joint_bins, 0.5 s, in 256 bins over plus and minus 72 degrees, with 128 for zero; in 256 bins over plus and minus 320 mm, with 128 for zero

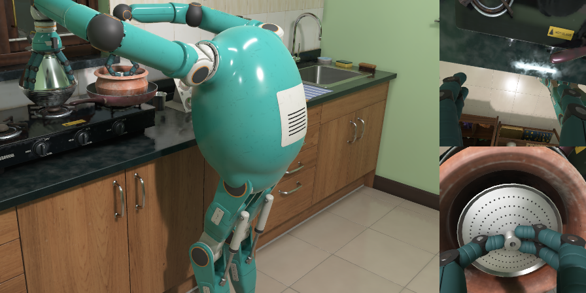R joints 114 19 -77 68 102 -87 19, 470 114 223, 4 6 -100, 59 81 7, 13, tips 0 -18 128, 12 11 132, -12 13 132. L joints 37 112 -14 96 -67 99 -79, 353 509 299, 0 0 -100, 0 -100 0, 126, tips 0 75 145, 12 -74 147, -12 -74 147. Torso joints 474. Base. Camera -912 1399 661, 54 -76 -36, -81 -59 3

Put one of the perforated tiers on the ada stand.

126 128 127 129 127 130 129 0 128 128 128 128 128 128 128 128 128 128 128 128 128 128 128 128 255 128 128 128 128 128 128 128 128 128 128 128 128 128
